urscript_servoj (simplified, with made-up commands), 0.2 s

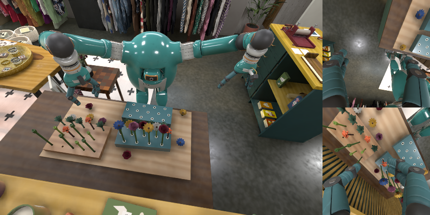R joints 139 77 -88 82 -63 110 85, 485 -293 331, -1 1 -100, -68 73 1, 61, tips 0 -45 146, 12 33 147, -12 33 147. L joints 137 94 -84 91 -66 115 -60, 425 396 324, 0 0 -100, 0 -100 0, 126, tips 0 75 145, 12 -74 147, -12 -74 147. Torso joints 432. Base. Camera 933 -30 823, -61 8 -79, 7 100 5
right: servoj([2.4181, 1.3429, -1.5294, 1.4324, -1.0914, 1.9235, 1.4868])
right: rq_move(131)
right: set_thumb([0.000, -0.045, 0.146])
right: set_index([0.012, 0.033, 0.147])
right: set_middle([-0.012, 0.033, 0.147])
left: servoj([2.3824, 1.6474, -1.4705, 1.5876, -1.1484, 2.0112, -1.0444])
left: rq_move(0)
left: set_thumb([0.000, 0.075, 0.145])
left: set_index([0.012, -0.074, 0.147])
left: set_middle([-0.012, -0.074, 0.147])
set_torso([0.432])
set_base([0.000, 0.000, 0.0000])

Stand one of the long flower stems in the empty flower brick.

right: servoj([2.3722, 1.3652, -1.5147, 1.3939, -1.1433, 1.9248, 1.2453])
right: rq_move(168)
right: set_thumb([0.000, -0.036, 0.146])
right: set_index([0.012, 0.021, 0.147])
right: set_middle([-0.012, 0.021, 0.147])
left: servoj([2.3819, 1.6460, -1.4695, 1.5892, -1.1492, 2.0113, -1.0413])
set_base([0.000, 0.000, 0.0002])
